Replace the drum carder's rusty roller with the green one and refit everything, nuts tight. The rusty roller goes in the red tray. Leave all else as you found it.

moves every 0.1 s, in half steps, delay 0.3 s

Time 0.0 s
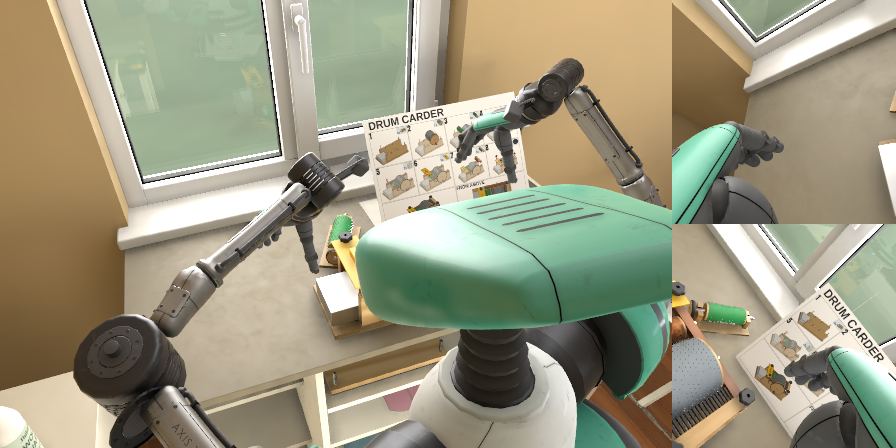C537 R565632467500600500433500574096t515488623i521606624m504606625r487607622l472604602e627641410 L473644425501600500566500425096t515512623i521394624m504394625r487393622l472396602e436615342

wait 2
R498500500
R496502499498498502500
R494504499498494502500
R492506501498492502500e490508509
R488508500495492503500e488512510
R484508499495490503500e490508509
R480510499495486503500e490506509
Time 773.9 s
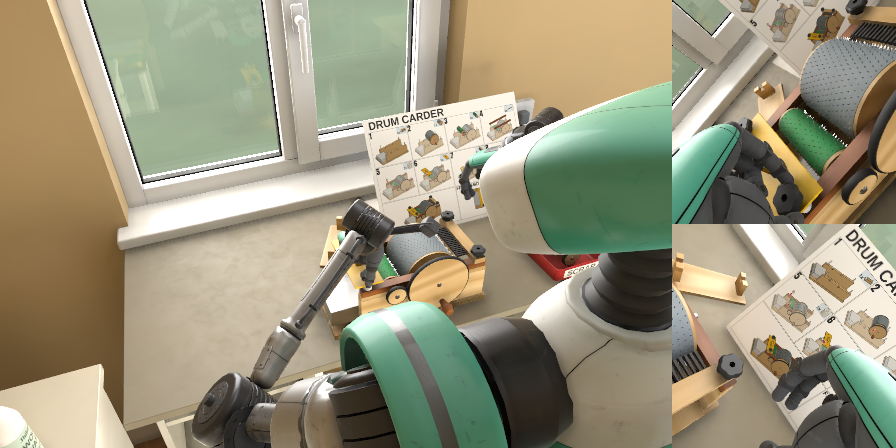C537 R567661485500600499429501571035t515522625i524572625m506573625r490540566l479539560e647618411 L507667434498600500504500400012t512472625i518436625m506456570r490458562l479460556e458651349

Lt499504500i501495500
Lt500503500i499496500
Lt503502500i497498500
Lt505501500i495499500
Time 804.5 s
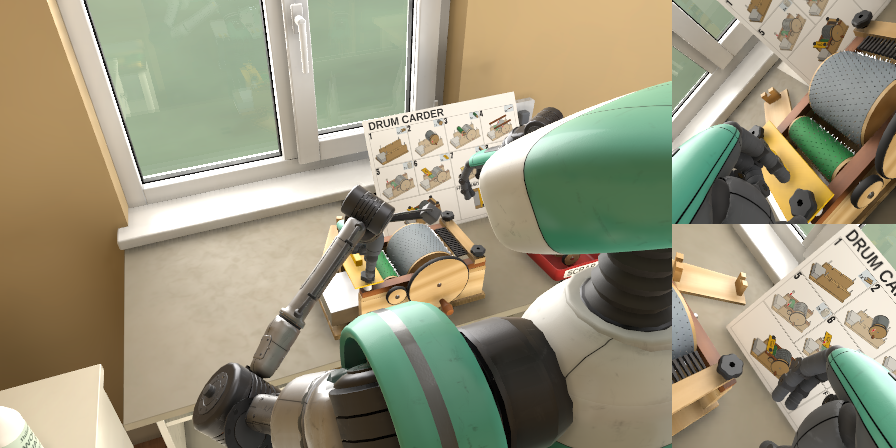C537 R567661485500600499429501571035t515522625i524572625m506573625r490540566l479539560e647618411 L507661434498600500504500400026t514482626i516424627m506458580r490460566l479461560e459649351

Lt500517497i506485498m501454518
Lt500510498m502472503
Li503496499m501487499
hold
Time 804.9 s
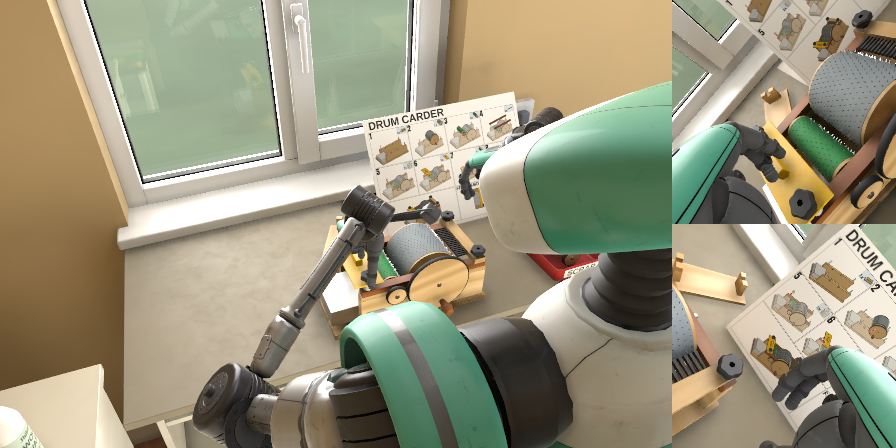C537 R567661485500600499429501571035t515522625i524572625m506573625r490540566l479539560e647618411 L507661434498600500504500400090t515508624i521398625m505407626r490460566l479461560e459649351

L498498499500494500500t500496501i500508501m500507500
L495496497500480500500t500490501i500514501m500513500
L493494496500470500500t500487501i500514500m500513500
L492494494501466498500t500487500i500511500m500512500
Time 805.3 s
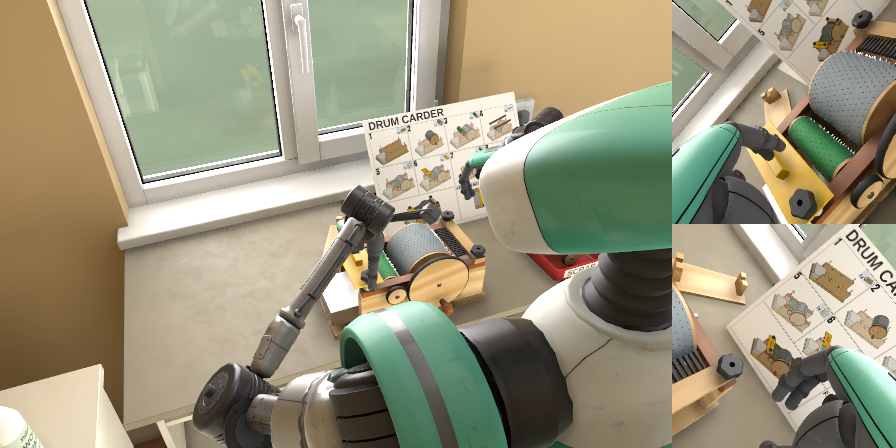C537 R567661485500600499429501571035t515522625i524572625m506573625r490540566l479539560e647618411 L507661434498600500506500400096t515511623i524397625m506396625r490460566l479461560e459649352

L492496494501464498500t500489500i500512500m500512500
L493496496501464498500t500488500i500513500m500512500
L495496497500472500500t500488500i500512500m500512500
L498498496500486500500t500489500i500505500m500506500
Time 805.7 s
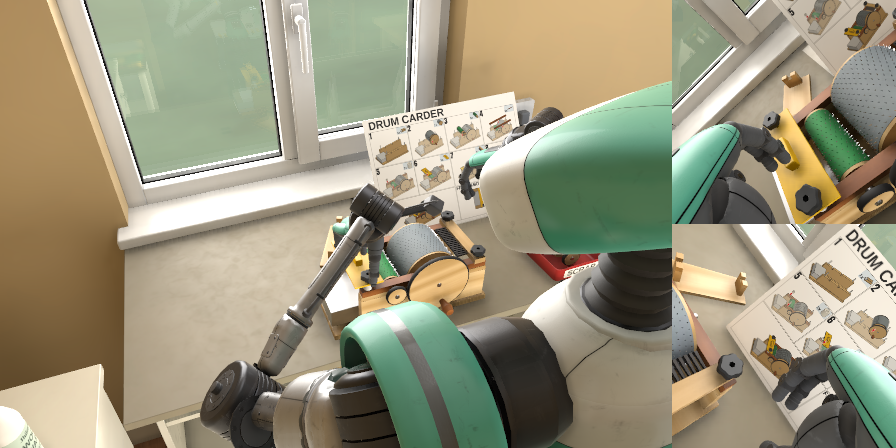C537 R567661485500600499429501571035t515522625i524572625m506573625r490540566l479539560e647618411 L505660433500600500530500405065t515495624i524415625m506414625r490460566l479461560e461651353

Lt500491500i500504500m500505500
Lt500497500m500503500
Lt500497500
L502502501t500497500i500503500m500502500r500500499
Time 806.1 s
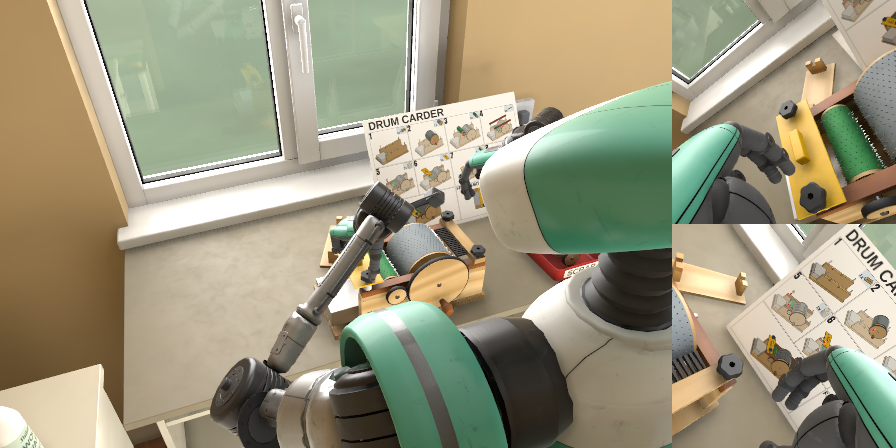C537 R567661485500600499429501571035t515522625i524572625m506573625r490540566l479539560e647618411 L505659433500600500542500409041t515481624i524426625m506425625r490460566l479461560e463651355

L510510507t500499500i500501500m500501500r499500500
L515518510
L512524508i500499500
L505526503500502500500
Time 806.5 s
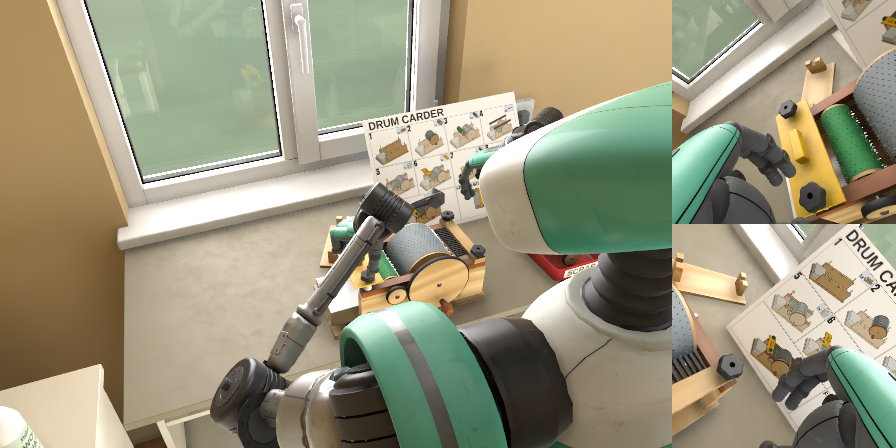C537 R567661485500600499429501571035t515522625i524572625m506573625r490540566l479539560e647618411 L506660433500600500542500409035t515478624i524429625m506428625r490460566l479461560e464651355

L502524501r501500500
L500520500500500500500
hold
hold
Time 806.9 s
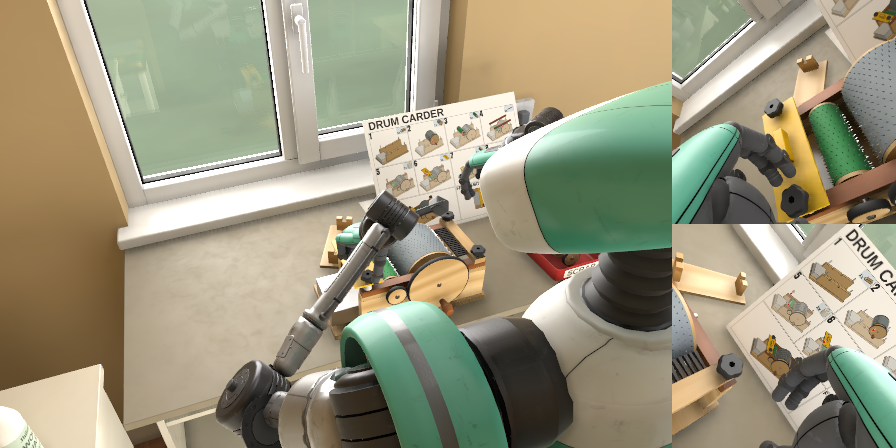C537 R567661485500600499429501571035t515522625i524572625m506573625r490540566l479539560e647618411 L507666434500600500541500409036t515479624i524428625m506428625r490460566l479461560e465653354

hold
L499498497t500496500i500504500m500503500
L498500496t500495500i500505500m500505500
L497500498t500495500i500505500
Lt500495500i500505500m500505500
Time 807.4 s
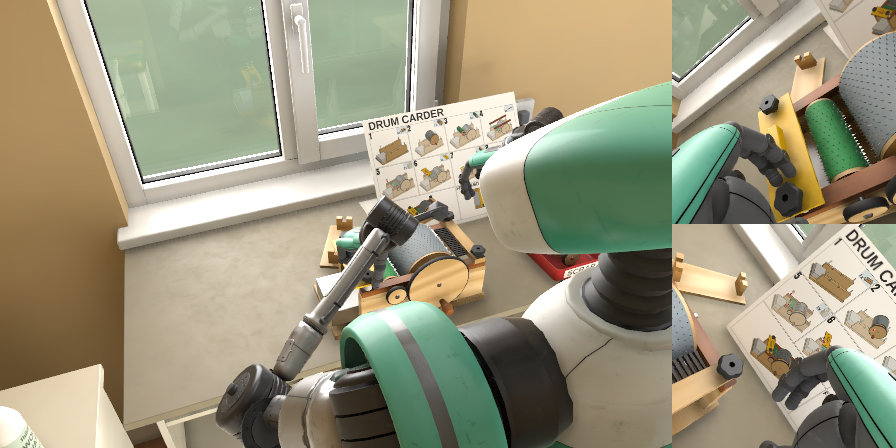C537 R567661485500600499429501571035t515522625i524572625m506573625r490540566l479539560e647618411 L507667434500600500541500409034t515478624i524429625m506429625r490460566l479461560e465654354

Lt500496500i500505500m500505500
Lt500498500i500503500m500505500
Lt500494498i499503499m500502499
Lt501480494i498510497m500508497r500500498l500500498
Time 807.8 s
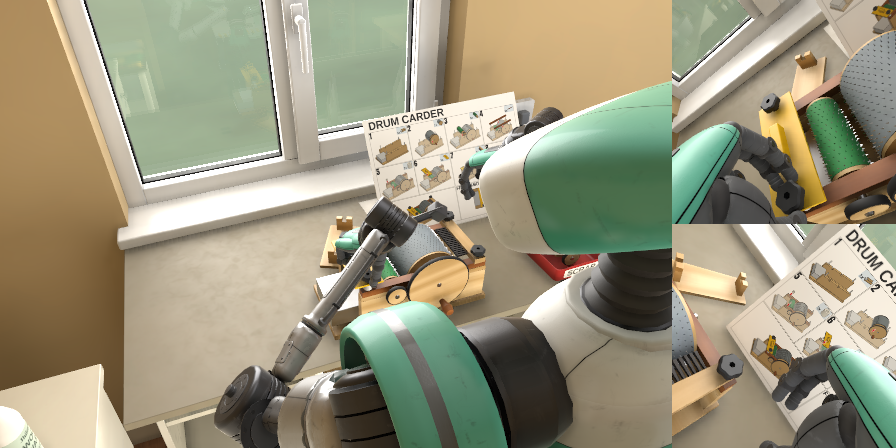C537 R567661485500600499429501571035t515522625i524572625m506573625r490540566l479539560e647618411 L507667434500600500541500409023t515473625i524435626m506435625r490460566l479461560e464654353

L501500498500504500500t503467487i498516494m500514493r500500497
L500498500500526500500t504464484i498518493m499516492l501500497
L500498500500548500500i497519493m499517492r500500497e464486478
L500498500500558500500t504468487i497517494m499514494r500500497l501500497
L499498502500562500500t503468486i497518494m500515494
